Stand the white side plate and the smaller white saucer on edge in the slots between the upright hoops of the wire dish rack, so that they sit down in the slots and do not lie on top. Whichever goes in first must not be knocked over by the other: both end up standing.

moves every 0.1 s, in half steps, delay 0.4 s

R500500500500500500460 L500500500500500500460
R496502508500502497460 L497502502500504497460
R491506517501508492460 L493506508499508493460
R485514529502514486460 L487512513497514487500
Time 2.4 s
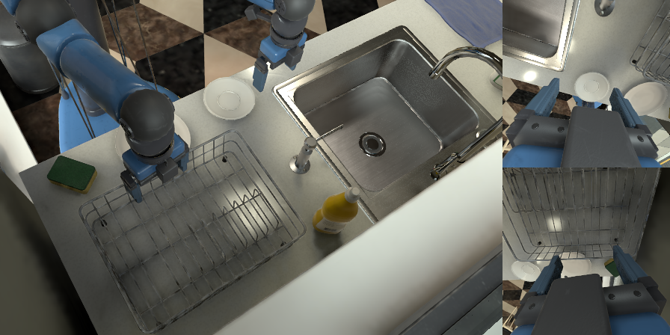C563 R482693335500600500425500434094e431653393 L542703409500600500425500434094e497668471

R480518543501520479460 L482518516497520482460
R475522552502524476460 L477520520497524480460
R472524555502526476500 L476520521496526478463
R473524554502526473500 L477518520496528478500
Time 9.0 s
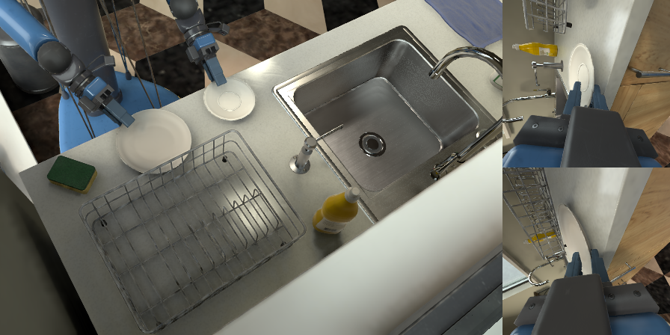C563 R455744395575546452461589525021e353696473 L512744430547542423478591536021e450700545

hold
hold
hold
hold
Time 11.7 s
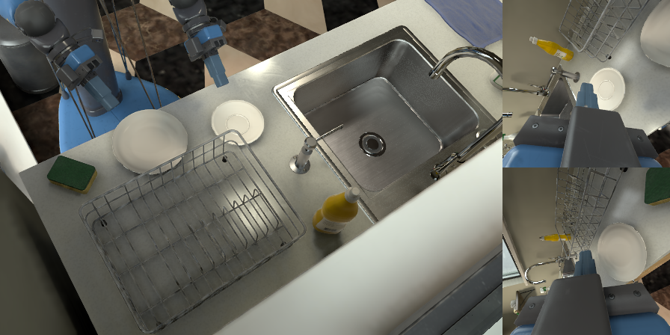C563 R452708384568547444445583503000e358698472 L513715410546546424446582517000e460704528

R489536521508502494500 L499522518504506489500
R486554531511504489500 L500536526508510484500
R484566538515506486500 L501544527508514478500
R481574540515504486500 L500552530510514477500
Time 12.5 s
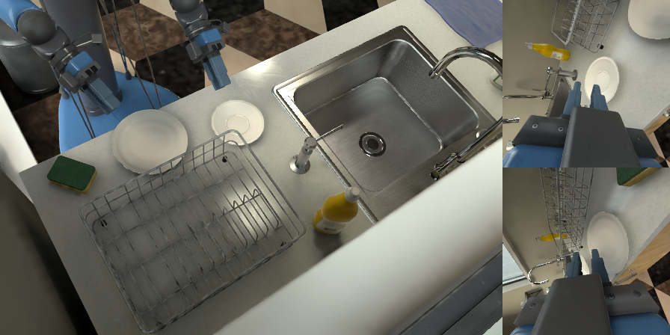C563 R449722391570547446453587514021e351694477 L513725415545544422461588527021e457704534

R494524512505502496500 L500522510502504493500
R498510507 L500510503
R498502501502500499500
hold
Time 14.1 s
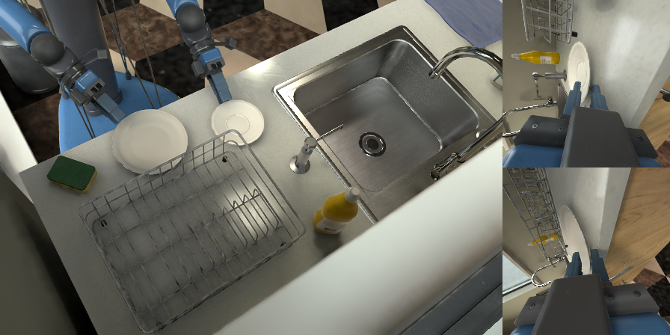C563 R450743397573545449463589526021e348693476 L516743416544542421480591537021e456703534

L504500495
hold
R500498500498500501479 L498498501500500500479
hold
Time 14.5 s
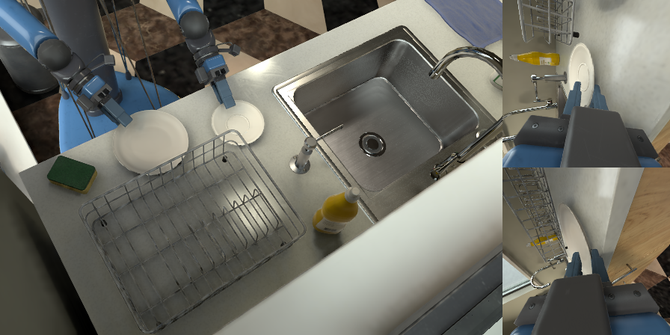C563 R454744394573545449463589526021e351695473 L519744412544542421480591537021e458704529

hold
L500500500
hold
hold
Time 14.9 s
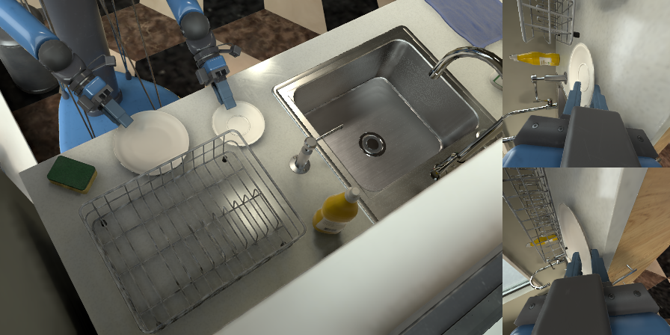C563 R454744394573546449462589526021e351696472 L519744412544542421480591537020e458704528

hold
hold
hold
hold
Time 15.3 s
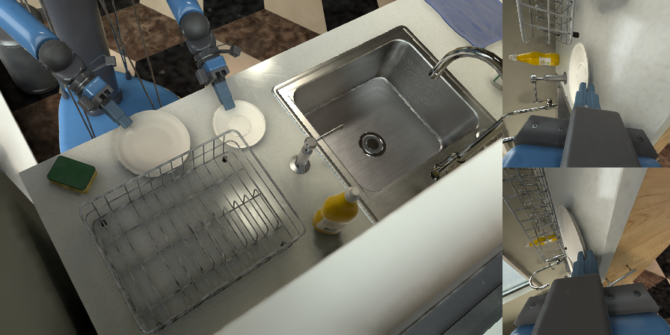C563 R454744394573546449462589526003e351696472 L519744412544543421479590537002e458704529

hold
L498496501
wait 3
R494478505 L498480504
R489454506497498500500 L496460508498500501500
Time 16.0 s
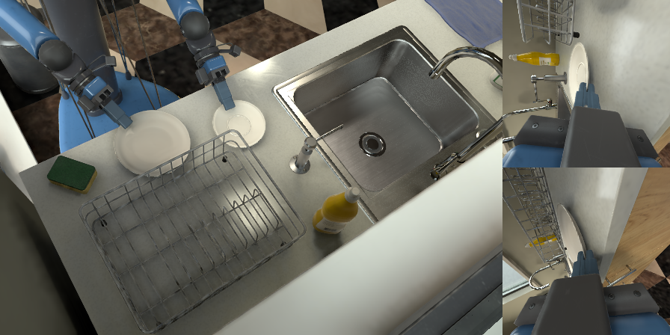C563 R454744394572546449462589526003e351696472 L519744412544543421479590538002e458704529

R487428500491498502500 L496448511496496508500
R487406490484498505500 L494444512494492515500
R492396476479498509500 L495444509493488521500
R496398462477498516500 L495448506491486525500
R502402450476496521500 L496448498489486529500
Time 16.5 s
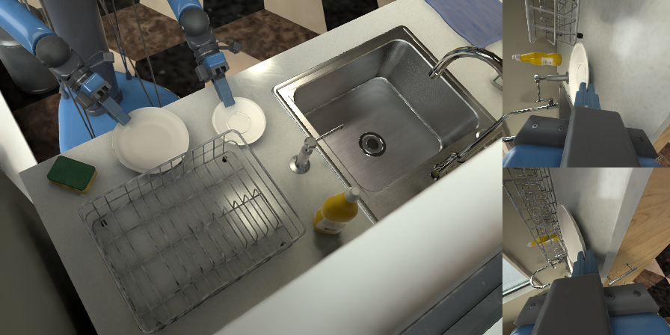C563 R453739394573547449461588526003e350695474 L518740412544543421479590537002e458704530

R509410443476496524500 L497448490490486530500
R515424435478496527500 L497448480490484530500
R522436430479496529500 L498450471490484530500
R526448429482496529500 L499452460492484532500
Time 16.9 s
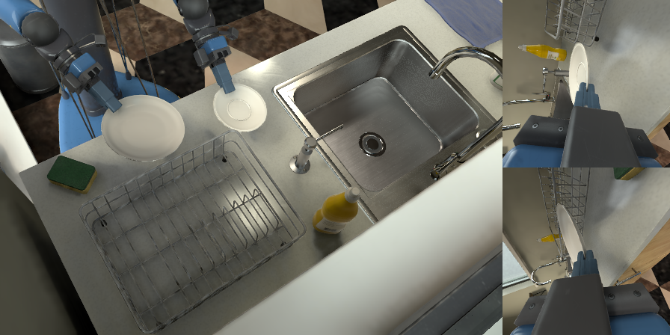C563 R451719390569546445452587513003e351695475 L517728415544546423462587531002e457704532

R529458430484498532500 L502452450492484532500
R533464429486498534500 L502454440492486529500
R535466430486496531500 L502456430492486529500
R535466430486496531500 L503456422493486531500
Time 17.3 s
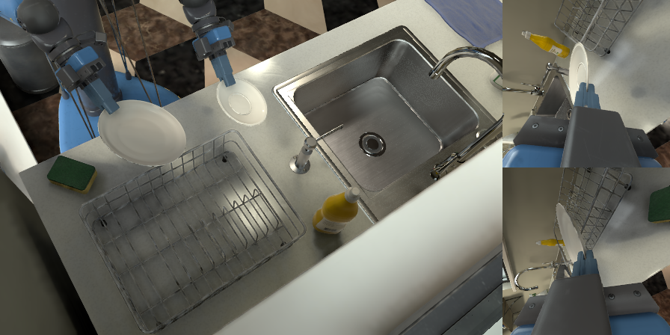C563 R454702376561552439434575498003e366702464 L517717411542551425440578519002e460705526

R535466430484498532500 L504456416493486531500
R536466432484498532500 L504458416493484531500
R537468433487496533500 L505458415493484531500
R537472433487496533500 L506456417493486531500
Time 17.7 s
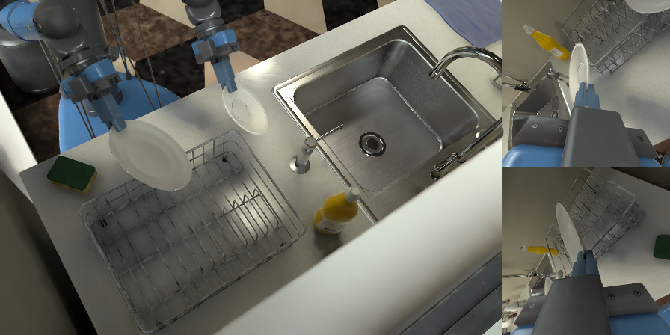C563 R461694360547560435417555490003e386705444 L517707398538556426422562507002e467704509

R537476433484498532500 L506458417492486532500
R537484433484496532500 L506466417492486532500
R537492436486496531500 L506474417493486531500
R533500439486496531500 L508486418493484531500
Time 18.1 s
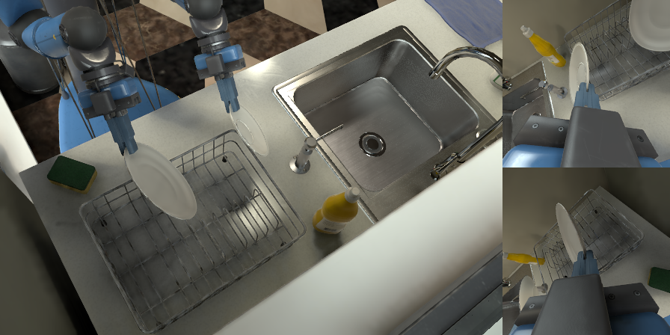C563 R469688345532564430406530484003e404700428 L518698379532562428409541495002e475699488

R530506441488496530500 L508500418493484531500
R523506454490498523500 L508512423493486531500
R515504471491498515500 L509518430494488528500
R509502488 L507518447495490519500
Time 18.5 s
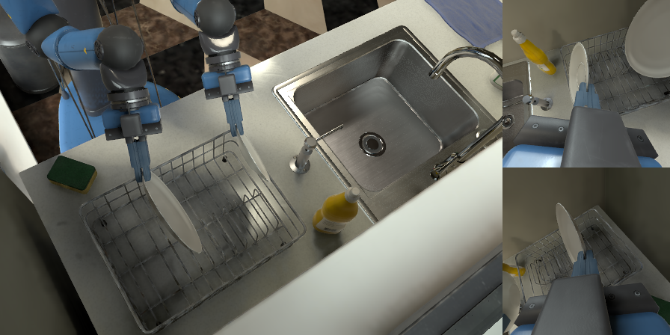C563 R477685329517564425402503480003e417692417 L520692360524565428403517483002e481688469

L503512468495492514500
R498496504497500500500 L500506487
hold
L500498503
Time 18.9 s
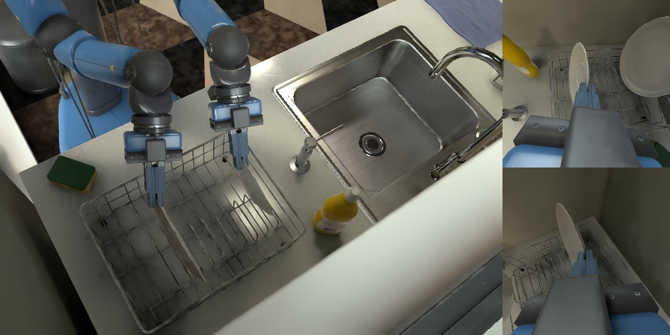C563 R483686319506560421404483479003e424686412 L522694342517567428404494472002e486676457

hold
R500498500 L500500500
R501512502497498500500 L501512502498500501500
R504526505 L505526504498498504500
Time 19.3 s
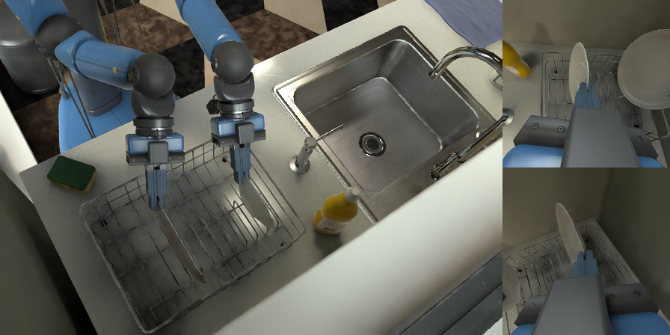C563 R483687318506560420404482479003e424686412 L523696337515567428406487469002e487673453

R503540508497500500500 L505542506
R505546506 L505548506497500500500
R505550506 L505552506
R505548506 L504548505
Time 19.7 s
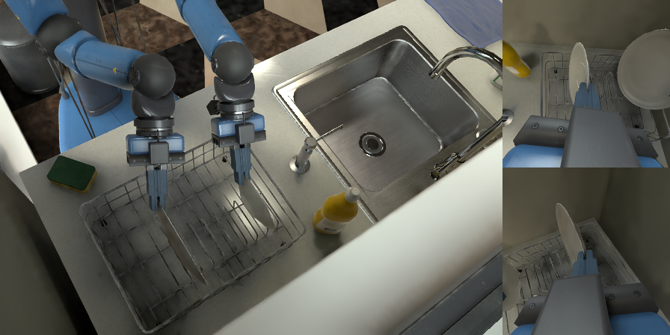C563 R483688318507559420404482479003e424687412 L523697337515567427406487469002e487673454

R501544504500500497500 L502542503500500497500
R498534501501500494500 L500536503502500496500
R497522500501500494500 L498526501504500495500
R496518501502500496523 L498518501504500495524
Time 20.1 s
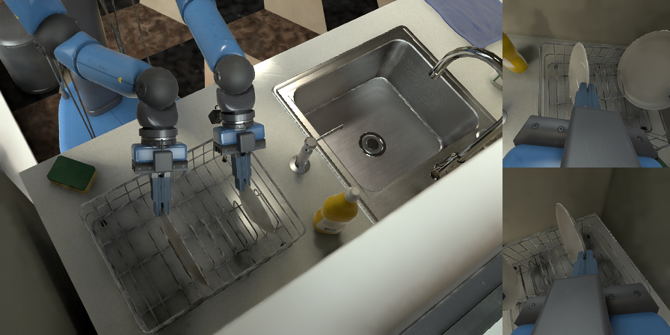C563 R484698319506559419404481479003e422689415 L524708338514567427406486468002e487675456

hold
R498500501
hold
hold
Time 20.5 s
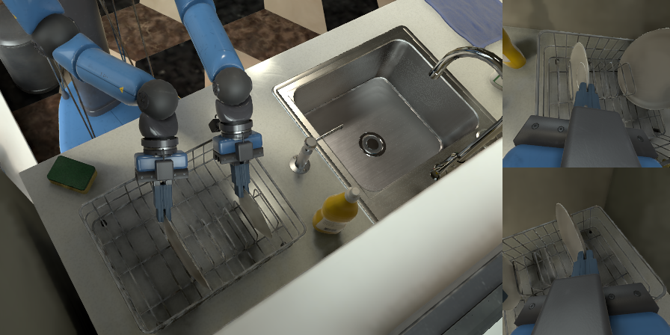C563 R485707319508560420404484479003e420690416 L525716338516568428406488468002e487675455

hold
hold
L498500501
hold
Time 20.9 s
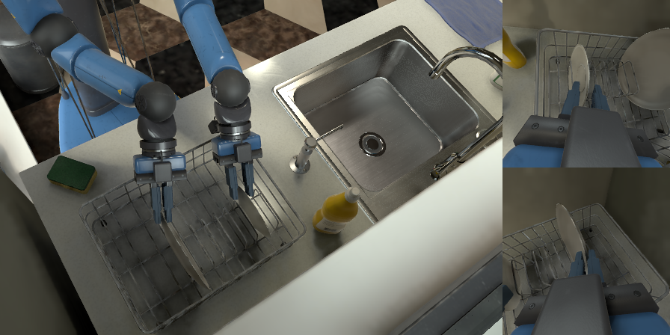C563 R484708319509560420404485478017e420691416 L525717338517568428406490468026e487675455

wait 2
R499488516 L497486512
R496474534502500499540 L493472531500500500540
R494458555502500499540 L488456550500500500540
R491446570500500500540 L486440564500500500540
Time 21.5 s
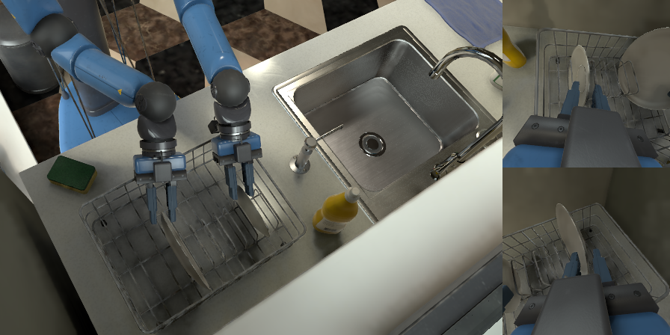C563 R484708319508560420404485478026e420691416 L524717338517568428406490468026e487675455

R490442576498500501540 L485434569500500500540
R492444572500500500527 L485438565500500500534
R494456555 L488452550
R495472536 L494468532
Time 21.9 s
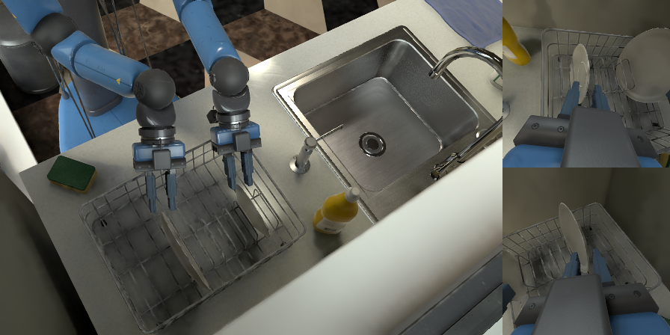C563 R484703326509561421403486478029e419693419 L523712344517568428406490468026e485681461

R498488517 L498486514
L500496503
hold
hold
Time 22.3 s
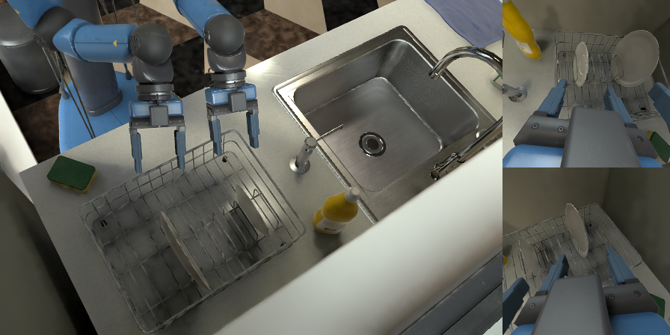C563 R482691341510560421404486478070e418695425 L520699358517568428406490468070e483688469

R498498501
hold
hold
hold
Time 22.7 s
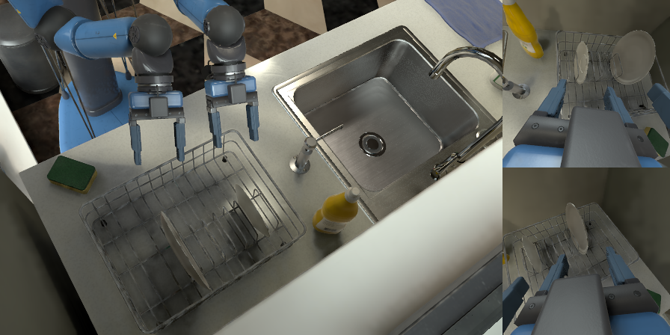C563 R482690343509560421404486478070e418695426 L520697360517568428406490468070e482688470

hold
hold
hold
hold
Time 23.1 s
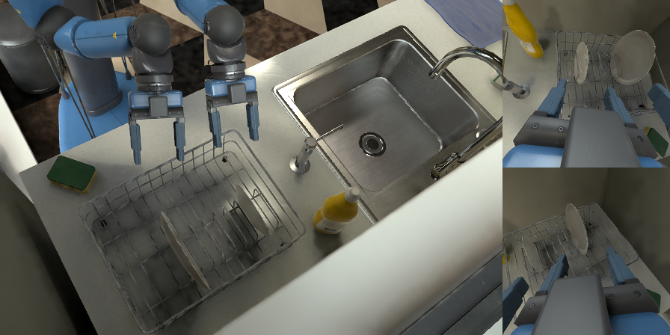C563 R482690343509560421403486478070e418695426 L519697360517568428406490468070e482688470

hold
hold
hold
hold
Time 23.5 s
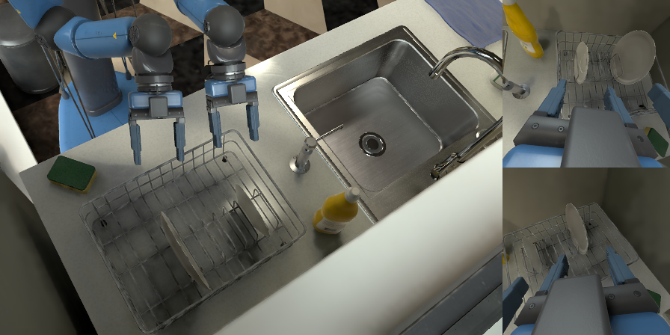C563 R482690343509560421403486478070e418695426 L520697360517568428406490468070e482688470

hold
hold
hold
hold
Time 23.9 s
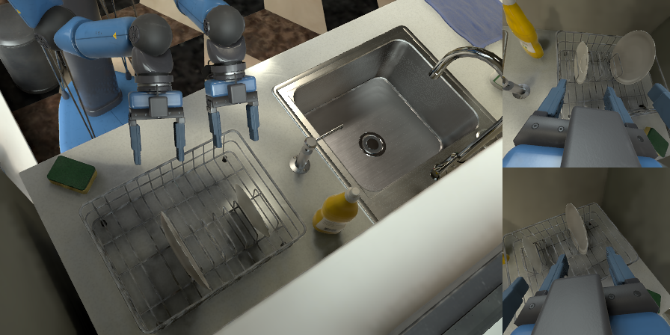C563 R482690343509560421403486478070e418695426 L520697360517568428406490468070e482688470

done
